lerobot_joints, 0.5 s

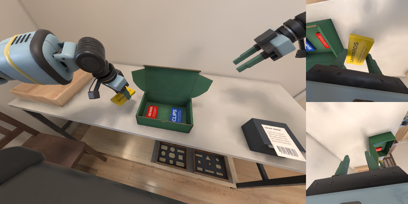R joints 131 32 -76 50 113 -94 -65, 671 -234 224, 4 54 -84, -100 3 -3, 47. L joints 134 55 -95 118 84 -78 44, 520 227 106, 30 -9 -95, 34 94 2, 57. Torso joints 310. Base. Camera 220 18 429, 65 15 -74, 22 -98 0
{"right_j1.pos": 130.7, "right_j2.pos": 32.1, "right_j3.pos": -75.9, "right_j4.pos": 49.7, "right_j5.pos": 113.1, "right_j6.pos": -93.9, "right_j7.pos": -65.5, "right_grip.pos": 43, "left_j1.pos": 133.9, "left_j2.pos": 54.6, "left_j3.pos": -95.4, "left_j4.pos": 118.1, "left_j5.pos": 83.7, "left_j6.pos": -77.6, "left_j7.pos": 44.5, "left_grip.pos": 51, "t1.pos": 310.1, "forward.pos": 0.0, "left.pos": 0.0, "turn_left.pos": 0.0}

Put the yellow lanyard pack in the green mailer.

{"right_j1.pos": 130.8, "right_j2.pos": 32.2, "right_j3.pos": -75.9, "right_j4.pos": 49.9, "right_j5.pos": 113.1, "right_j6.pos": -93.9, "right_j7.pos": -65.3, "right_grip.pos": 43, "left_j1.pos": 137.6, "left_j2.pos": 29.3, "left_j3.pos": -95.6, "left_j4.pos": 114.1, "left_j5.pos": 83.8, "left_j6.pos": -85.5, "left_j7.pos": 85.6, "left_grip.pos": 48, "t1.pos": 310.2, "forward.pos": -0.1, "left.pos": 0.0, "turn_left.pos": 0.0}
